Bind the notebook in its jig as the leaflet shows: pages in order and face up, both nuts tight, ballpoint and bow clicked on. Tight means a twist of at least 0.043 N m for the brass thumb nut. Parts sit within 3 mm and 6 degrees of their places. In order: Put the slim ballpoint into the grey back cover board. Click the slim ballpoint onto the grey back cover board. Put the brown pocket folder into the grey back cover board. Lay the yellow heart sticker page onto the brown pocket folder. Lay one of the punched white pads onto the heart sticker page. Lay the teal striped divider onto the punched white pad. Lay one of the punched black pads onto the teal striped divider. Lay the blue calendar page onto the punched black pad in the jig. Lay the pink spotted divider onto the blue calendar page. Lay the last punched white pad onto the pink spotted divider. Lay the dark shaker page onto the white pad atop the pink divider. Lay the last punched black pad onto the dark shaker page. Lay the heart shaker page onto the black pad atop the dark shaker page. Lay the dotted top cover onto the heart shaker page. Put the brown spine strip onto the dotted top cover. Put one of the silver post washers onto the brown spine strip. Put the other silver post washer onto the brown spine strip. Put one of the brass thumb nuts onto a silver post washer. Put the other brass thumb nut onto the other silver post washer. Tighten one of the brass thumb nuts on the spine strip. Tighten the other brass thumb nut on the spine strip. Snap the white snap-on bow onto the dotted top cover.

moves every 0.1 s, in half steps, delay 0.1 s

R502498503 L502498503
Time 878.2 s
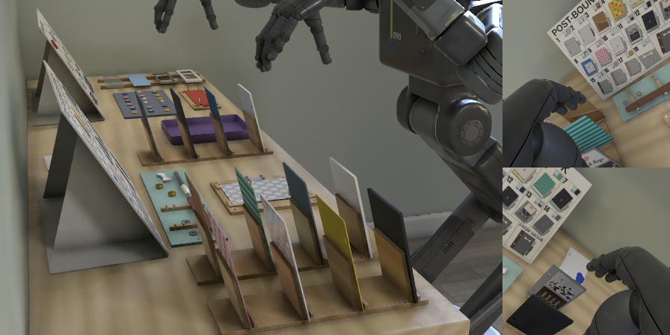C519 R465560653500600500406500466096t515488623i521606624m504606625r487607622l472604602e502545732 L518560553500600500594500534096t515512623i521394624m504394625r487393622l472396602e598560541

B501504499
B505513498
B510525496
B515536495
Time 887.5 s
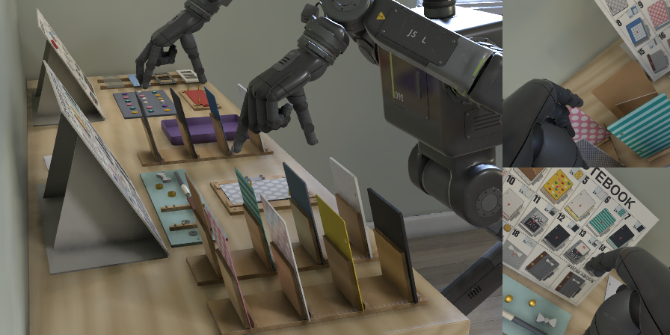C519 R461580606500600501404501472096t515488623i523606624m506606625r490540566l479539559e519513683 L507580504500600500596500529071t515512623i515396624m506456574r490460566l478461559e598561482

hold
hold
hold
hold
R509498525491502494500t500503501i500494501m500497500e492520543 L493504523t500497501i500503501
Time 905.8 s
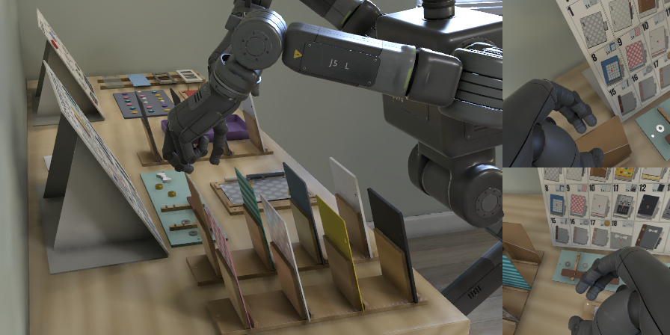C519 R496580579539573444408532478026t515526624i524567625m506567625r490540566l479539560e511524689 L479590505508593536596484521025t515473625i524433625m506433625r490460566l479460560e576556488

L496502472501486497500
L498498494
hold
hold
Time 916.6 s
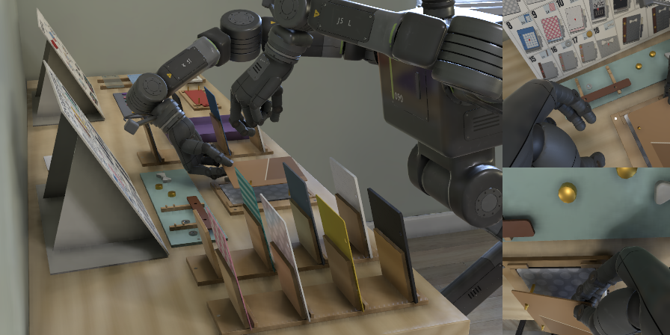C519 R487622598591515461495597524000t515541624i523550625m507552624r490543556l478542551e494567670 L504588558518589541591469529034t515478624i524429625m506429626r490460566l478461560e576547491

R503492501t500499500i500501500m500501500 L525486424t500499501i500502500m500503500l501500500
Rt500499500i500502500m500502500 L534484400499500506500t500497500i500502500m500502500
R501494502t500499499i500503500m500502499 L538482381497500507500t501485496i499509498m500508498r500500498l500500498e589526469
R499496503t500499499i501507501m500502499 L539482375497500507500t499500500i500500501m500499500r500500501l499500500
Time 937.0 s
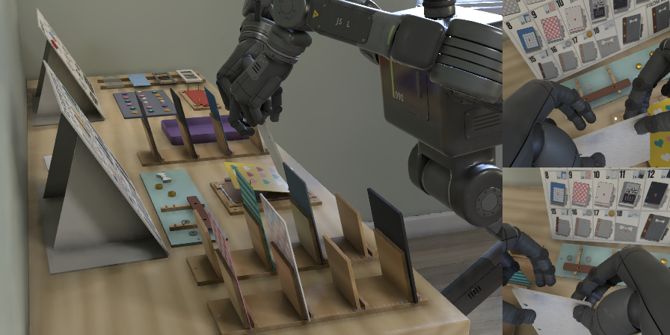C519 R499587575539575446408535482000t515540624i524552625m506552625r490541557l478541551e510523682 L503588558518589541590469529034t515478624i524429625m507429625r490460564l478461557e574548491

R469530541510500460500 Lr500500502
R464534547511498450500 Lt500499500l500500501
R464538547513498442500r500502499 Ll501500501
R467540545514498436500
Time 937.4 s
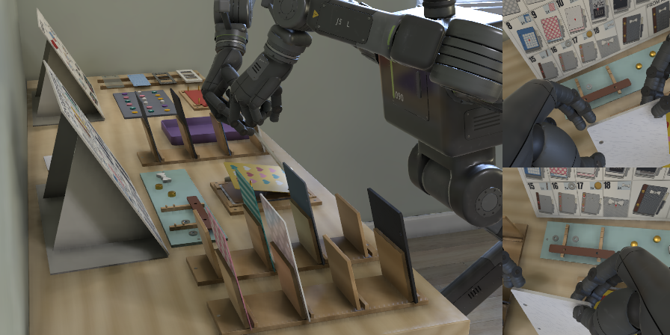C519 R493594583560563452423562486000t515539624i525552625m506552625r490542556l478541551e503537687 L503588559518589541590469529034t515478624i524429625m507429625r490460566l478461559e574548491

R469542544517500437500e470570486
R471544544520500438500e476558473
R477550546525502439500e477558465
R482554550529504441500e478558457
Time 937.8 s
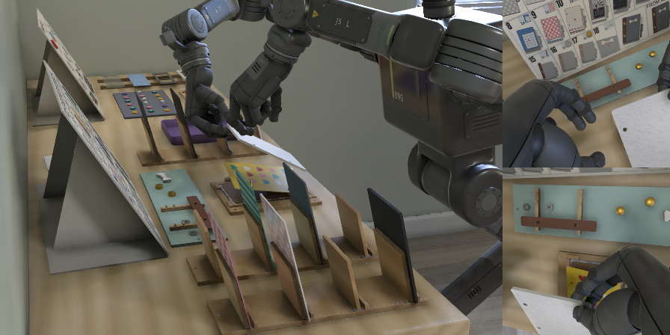C519 R488602592582538458456590497000t515539624i525552625m506552625r490543556l478541551e498550683 L503588558518589541591469529034t515477624i524429625m507429625r490460566l479461559e574547491

R486560549531504445500
R487560546529504448500
R494564535523502462500
R498556520512500478500
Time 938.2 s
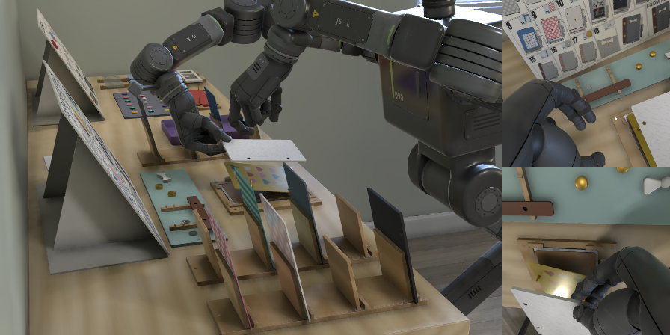C519 R486613601591516461489598515000t515539624i525552625m506552625r490543556l478541551e495562675 L503588558518589541590469529034t515477624i524429625m507429625r490460566l479461559e574548491

R501534509505500492500
hold
R503500501
hold
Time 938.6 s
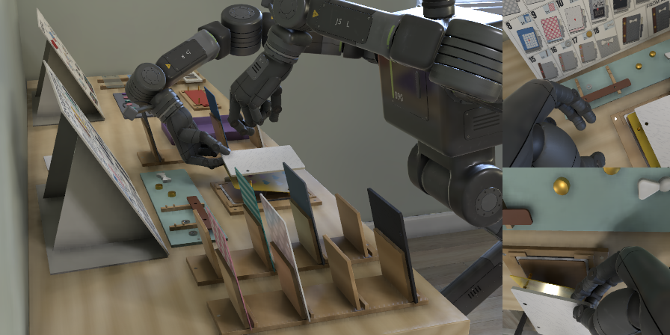C519 R486618601591514461493598517000t515539624i525552625m506552625r490543556l478541551e494565674 L503588559518589541590469529034t515477624i524429625m507429625r490460566l479461559e574547491

hold
hold
R503500493504496502500
R505500485507494503500
R504500483
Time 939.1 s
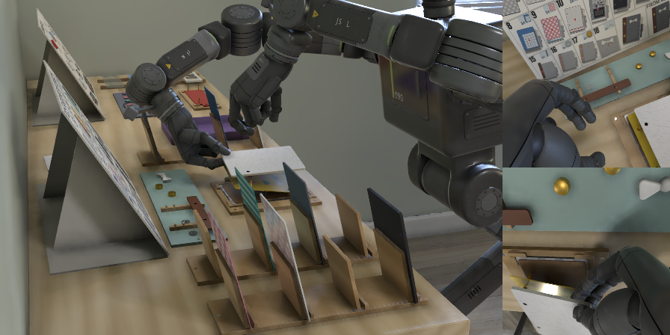C519 R486618601592515463491598519000t515539624i525552625m506552625r490543556l478541551e494565671 L503588559518589541590469529034t515477624i524429625m507429625r490460566l479461559e574548491

R504500491503498501500
hold
R503498501
hold
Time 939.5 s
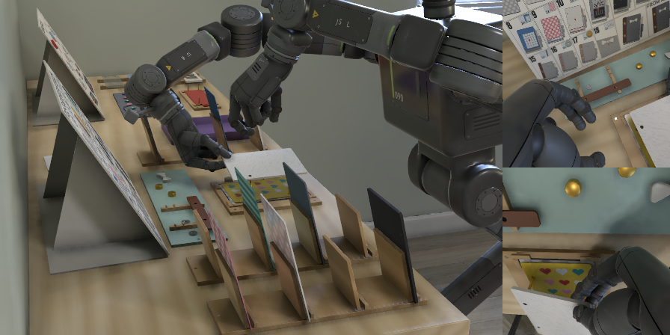C519 R486618599592516464491597520000t515539624i525552625m506552625r490543556l478541551e494565670 L503588558518589541590468529034t515477624i524429625m507429625r490460566l479461559e574548491

hold
hold
R501506502
R501514502499498503500
R503518501
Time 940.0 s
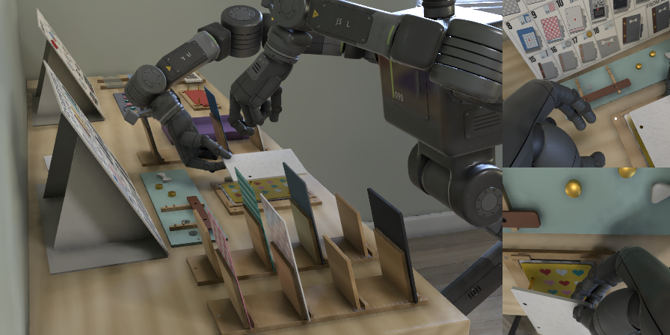C519 R486620599592517465490597520000t515539624i525551625m506552625r490543556l478541551e494566669 L503588558518589541590469529034t515477624i524429625m507429625r490460566l479461559e574548491

R503514501
hold
R502502503
hold
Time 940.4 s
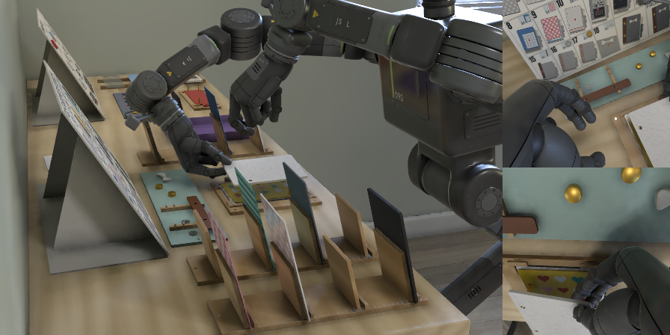C519 R486622599592517465489597520000t515539624i525551625m506552625r490543556l478541551e494567669 L503588558518589541590469529034t515477624i524429625m507429625r490460566l479461559e574548491

hold
Rt506536480i494481490m498480487
R501492502503500501500
R501480502509500504500
R501474502510500505500
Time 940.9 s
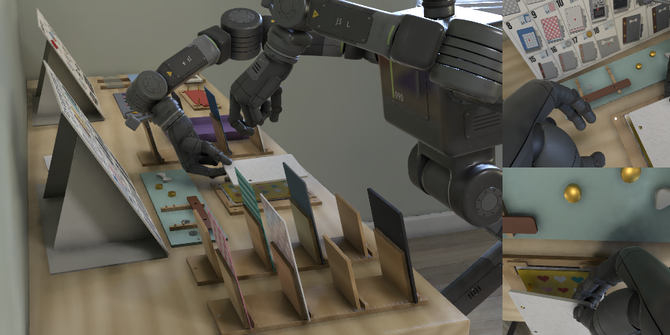C519 R486621599592518465489597521000t515539624i523552625m506552625r490543556l478541551e494565669 L503588558518589541590468529034t515477624i524429625m507429625r490460566l479461559e574548491

R500478504508498505500
hold
hold
hold
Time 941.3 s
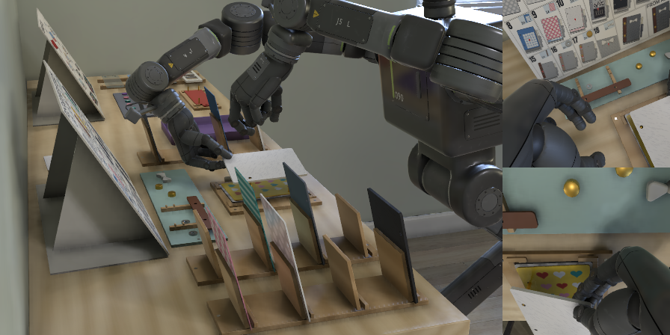C519 R486619599592522467487596526000t515539624i523552625m506552625r490543556l478541551e494563668 L503588558518589541590469529034t515477624i524429625m507429625r490460566l479461559e574548491

R501502502496498500500
R501508502491496501500
R501516502
R499518503e500506493
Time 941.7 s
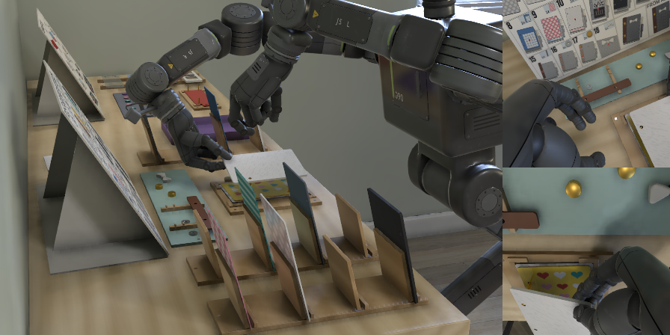C519 R486620599592521467486597522000t515539624i523552625m506552625r490543556l478541551e494565669 L503588558518589541590469529034t515477624i524429625m507429625r490460566l479461559e574548491

Re500502493
R499502503
hold
hold
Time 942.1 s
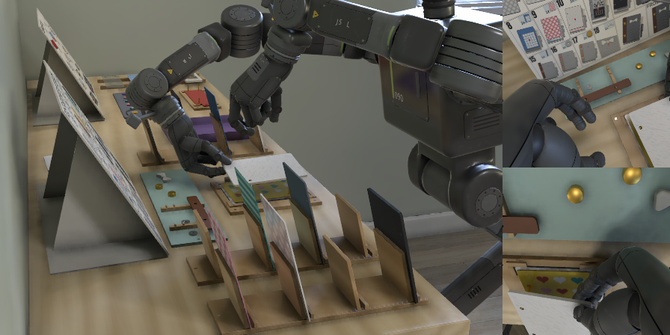C519 R486622598592521467486597521000t515539624i523552625m507552625r490543556l478541551e494565668 L503588558518589541590469529034t515477624i524429625m507429625r490460566l479461559e574548491

R502486503503500505500
R502476503505498508500
R502476503505498508500i496481491m498480486
R500484504
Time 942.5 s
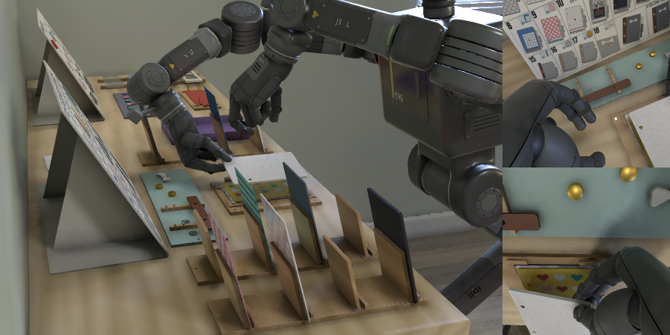C519 R486619599592525469482595524000t515540624i523552625m506552625r490543556l478541551e495562668 L503588558518589541590469529034t515477624i524429625m507429625r490460566l479461559e574548491

R500492504503500501500
hold
hold
R501506502497498499500
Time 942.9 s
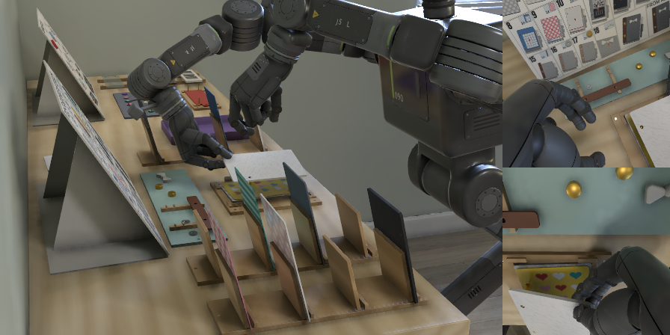C519 R486619599591526469482595525000t515539624i524552625m506552625r490543556l478541551e495561668 L503588558518589541590468529034t515477624i524429625m507429625r490460566l479461559e574548491

R501512502496498498500
R502518503
R502516503
hold
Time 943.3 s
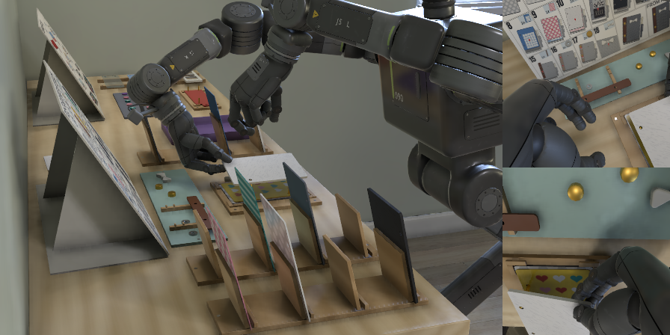C519 R486622599592524469483596523000t515539624i524551625m506552625r490543556l478541551e494563668 L503588558518589541590468529034t515477624i524429625m507429625r490460566l479461559e574548491

hold
hold
R501486502504498502500m498479485
R501476502510498505500
R501474502510498505500
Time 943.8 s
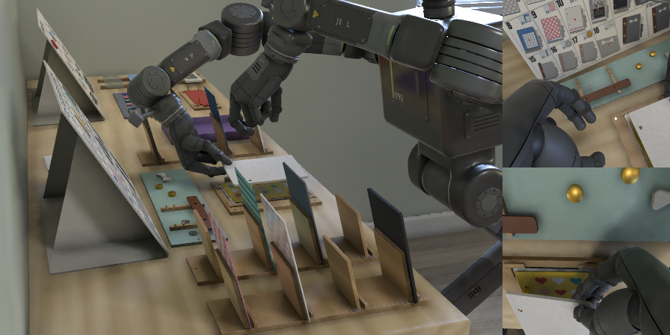C519 R486621599592525469482595524000t515539624i524551625m506552625r490543556l478541551e494562667 L503588558518589541590468529034t515477624i524429625m507429625r490460566l479461559e574548491

R502484503507498503500
hold
R499496503
hold
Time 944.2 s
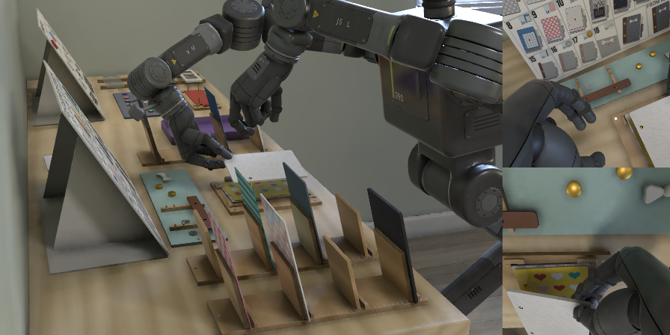C519 R486619599592528471480594528000t515539624i524552625m507552625r490543556l478541551e495560666 L503588558518589541590469529034t515477624i524429625m507429625r490460566l479461559e574548491

hold
hold
R500504504496498498500
R500510504495498496500
R500516504495498496500
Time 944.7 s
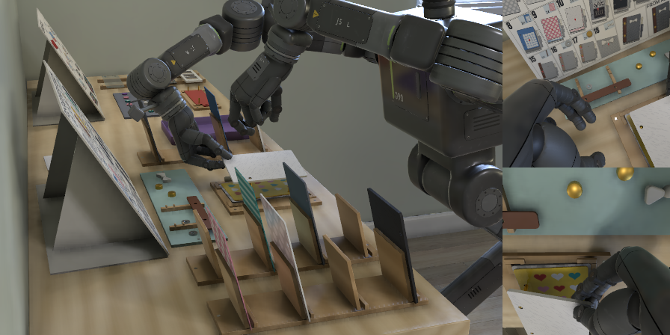C519 R486619599592527471481595526000t515539624i524551625m507552625r490543556l478541551e495562666 L503588558518589541590469529034t515477624i524429625m507429625r490460566l479461559e574548491

R502516503
R502512503
hold
hold
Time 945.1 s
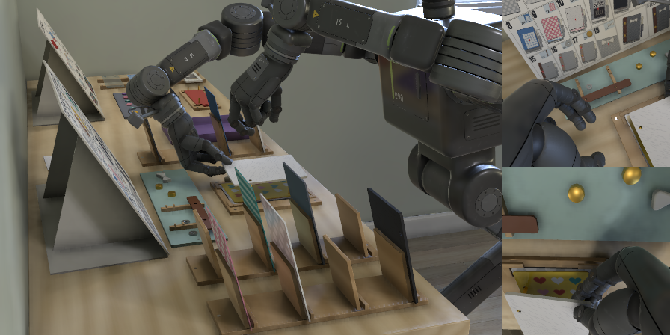C519 R486622599592525471482595525000t515539624i524551625m507553625r490543556l478541551e494564666 L503588558518589541590469529034t515477624i524429625m507429625r490460566l479461559e574548491

hold
R500490500
R501486497
R501494497
R503506501
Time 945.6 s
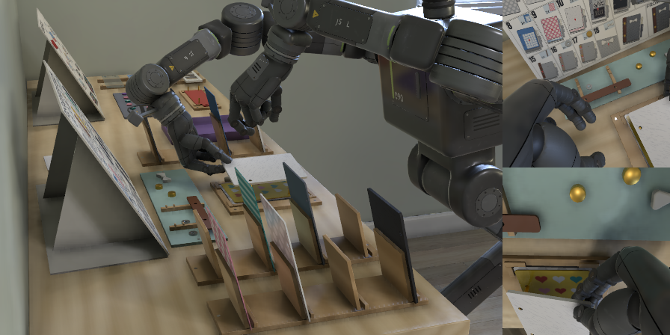C519 R486621598592526471482595526000t515540624i524551625m507552625r490543556l478541551e494563666 L503588558518589541590469529034t515477624i524429625m507429625r490460566l479461559e574548491

R501508502
hold
hold
hold
Rt503519492i497491496m499488493
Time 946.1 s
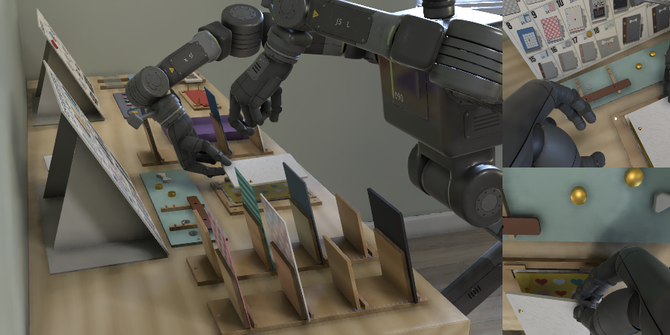C519 R486622598592525471482595526000t515540624i524551625m507552625r490543556l478541551e494564665 L503588558518589541590469529034t515477624i524429625m507429625r490460566l479461559e574548491

R502496503t500499500i500499500m500499500
R502494503i500501500m499501500
Rt499499500i500501500m498502500
R503494501t500499499i500502499m499502499
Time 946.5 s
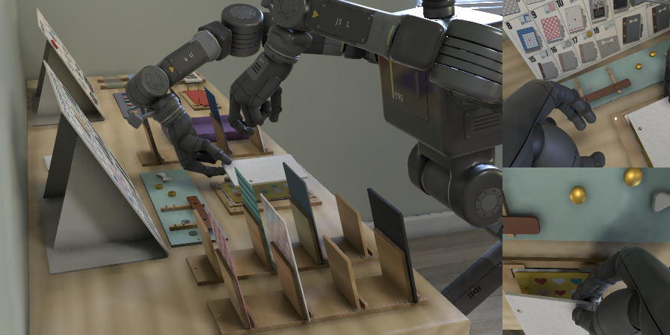C519 R486622598592525472482595526003t515537624i524553626m507555626r490543556l478541551e494564666 L503588558518589541590468529034t515477624i524429625m507429625r490460566l479461559e574548491

Rt500498499i500503499m499502499
Rt500492500i500510500m500509499r500499504l500500502
R501496502t500489501i500513501m500513500l500499503
Rt500492501m500509500r500498507l501498506
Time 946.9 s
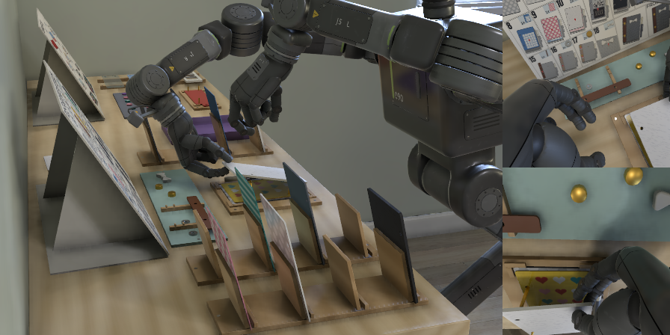C519 R486621598592526472482595526019t515530624i524562625m507564625r490542559l478541553e494563666 L503588558518589541590469529034t515477624i524429625m507429625r490460566l479461559e574548491

Ri500505500
Rr500501503l500500503
Rr500500502l500500502
Rr500500502l500500502
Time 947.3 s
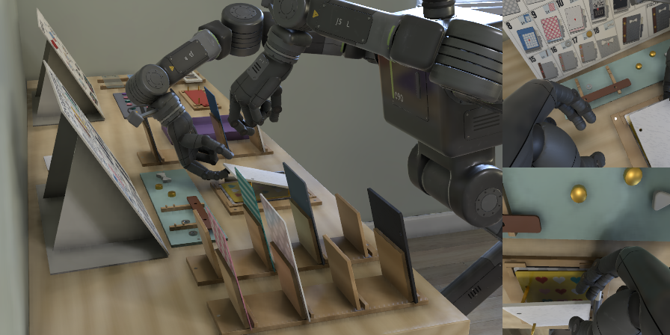C519 R486621598592526472482595526027t515526624i524567625m507567625r490541564l479540558e494563665 L503588558518589541590469529034t515477624i524429625m507429625r490460566l479461559e574548491

Rr500499502
hold
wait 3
R502500503490500504500e500494512
R504500502481500507500
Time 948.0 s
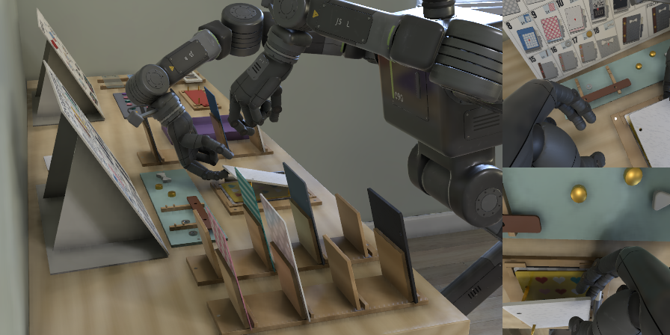C519 R486621598592526472482595525027t515526624i524567625m507567625r490540566l479540559e494563666 L503588558518589541590469529034t515477624i524429625m507429625r490460566l479461559e574548491

R504502502472500508500
R506502501468498509500
R504504502466498510500
R504502502467500512500
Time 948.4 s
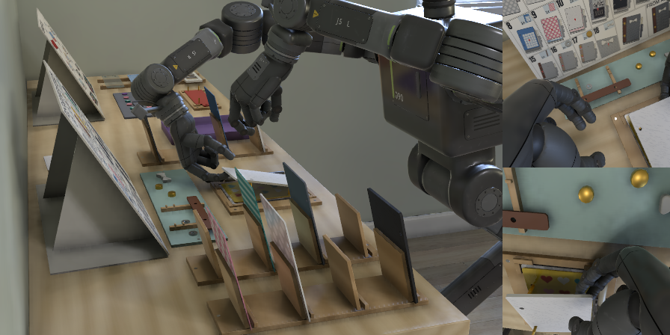C519 R487622598591525468476597507027t515526624i524567625m507568625r490540566l479540559e494564675 L503588558518589541590469529034t515477624i524429625m507429625r490460566l479461559e574548491

R505504504470500509500
R504504502475500506500
R504502502485500502500
R503502501494500502500m500503501
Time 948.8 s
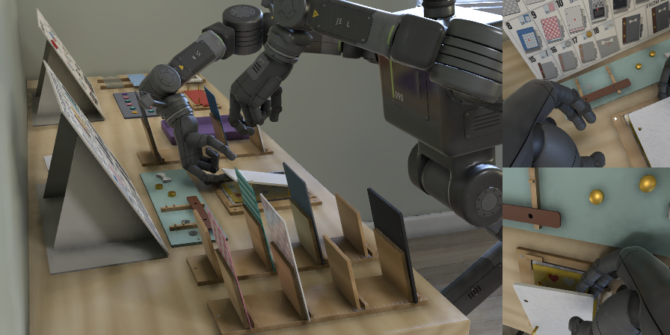C519 R487622598590524463470595489026t515526624i524567625m506565624r490540566l479540559e495567682 L503588559518589541590469529034t515477624i524429625m507429625r490460566l479461559e574548491

hold
Rm500504501
hold
Rt500505500i500495500m500497501
hold
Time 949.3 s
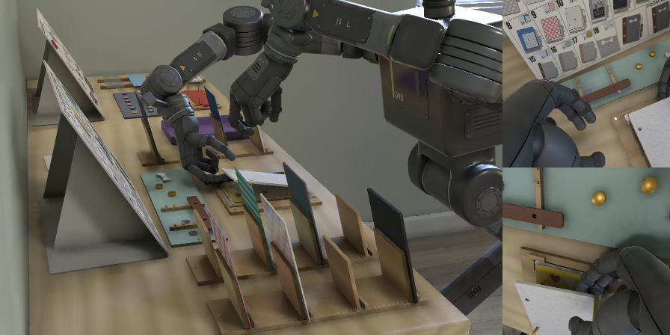C519 R487622598590524463469594488025t515526624i524567625m506565625r490540566l479540559e495567683 L503588559518589541590468529034t515477624i524429625m507429625r490460566l479461559e574548491

Rt500505500i500495500m500495500
Rt500504500i500495500m500494500
Rt500504500i500495500m500494500
R503496501t500504500i500494500m500494500
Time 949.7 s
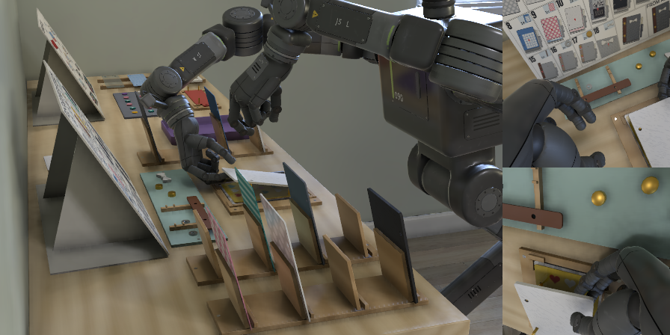C519 R487623598590524463470595488013t515532624i524560626m506559626r490540566l479540559e495567683 L503588559518589541590468529034t515477624i524429625m507429625r490460566l479461559e574548491

Rt500504500i500494500m500494500
Rt500504500i500494500m500494500
Rt500505500i500494499
Rt500501499i500498499m500498499
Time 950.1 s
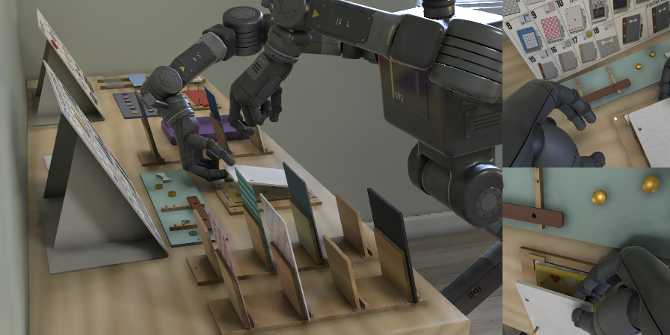C519 R487623598590524463470595488002t515536625i524554626m506552626r490540566l479540559e495567682 L503588559518589541590469529034t515477624i524429625m507429625r490460566l479461559e574548491

Rt502516494i498492497m499493496r500500499l500500499
Rt504530485i496486493m498486491r500500497l500500497
Rt505538479i495481490m498482488
Ri495481490r500500497l501501498
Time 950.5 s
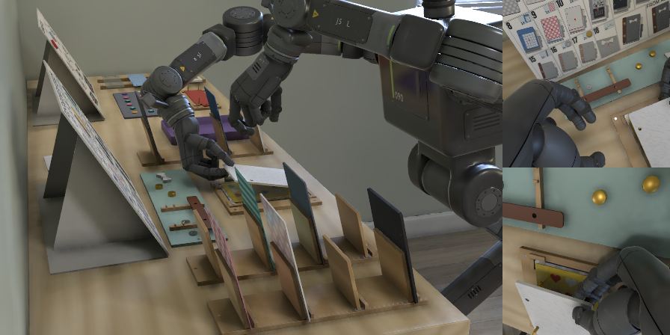C519 R487623598590524463470595488000t516539624i524552625m508551625r490540563l478540557e495567682 L503588558518589541590469529034t515477624i524429625m507429625r490460566l479461559e574548491

Rr500500497l501501498
Ri496480491l501501498
Rr500500497l500500498
hold
Ri496480490m498482489r500501497l500500498
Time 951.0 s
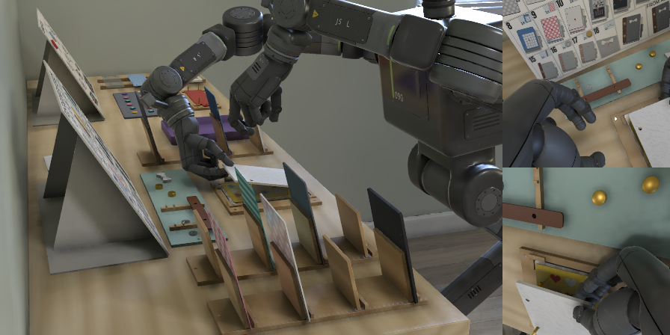C519 R487623598590524463470595488000t515539623i523552626m506551625r491540560l479541554e495567682 L503588558518589541590468529034t515477624i524429625m507429625r490460566l479461559e574548491

hold
hold
R503498501501500494500r499501499l500501498
R503498501501500490500
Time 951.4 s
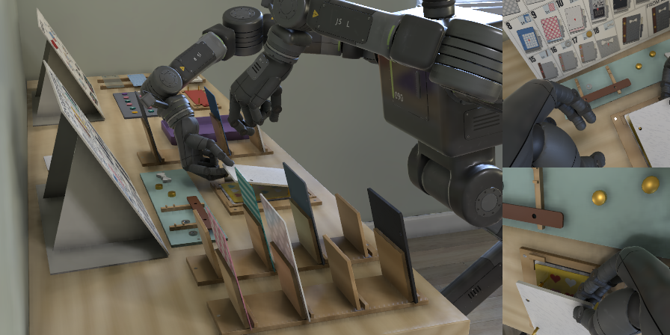C519 R487623598590523463471595488000t515539623i522552626m506551625r490542557l479541552e495567682 L503588559518589541590469529034t515477624i524429625m507429625r490460566l479461559e574548491

R503498501501500487500
R501498502501500487500r500501499
R500496500504500488500
R500498500506500487500
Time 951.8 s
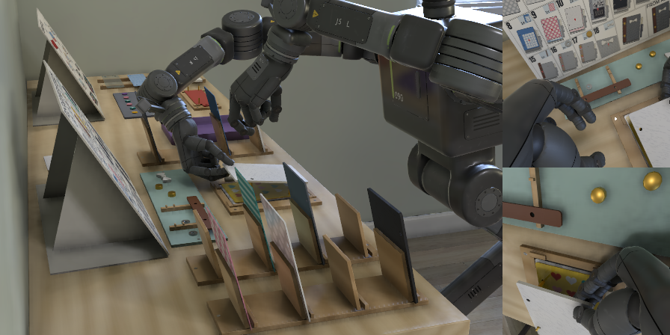C519 R487622598591516463479597490000t515539623i522552626m506551625r490543556l478542551e495569680 L503588558518589541590469529034t515477624i524429625m507429625r490460566l479461559e574548491

R500496500507500488500
R501496502505500490500
R501496502
hold
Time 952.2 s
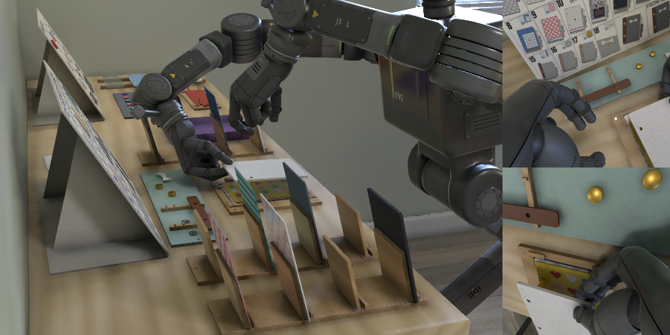C519 R487622598592511463485599493000t515539623i522552626m506551625r490543556l478542551e494570677 L503588558518589541590469529034t515477624i524429625m507429625r490460566l479461559e574548491

hold
R501492502507500500500
R501488502514502500500
R502484499516502499500
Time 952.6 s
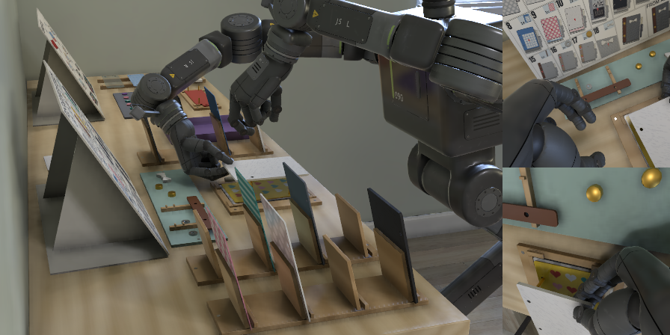C519 R487621598592513464485599498000t515539623i522552626m506551625r490543556l478542551e494569676 L503588559518589541590469529034t515477624i524429625m507429625r490460566l479461559e574548491

R503486501515502498500
R503490501511500498500t504536481
hold
R503496501503500501500
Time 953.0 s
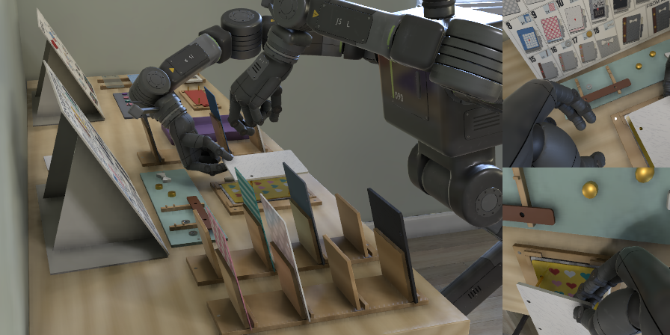C519 R487619597592515464486599505000t515539624i522552626m506551625r490543556l478542551e494567674 L503588558518589541590469529034t515477624i524429625m507429625r490460566l479461559e574548491

hold
R501496502500500500500
R501498502
hold
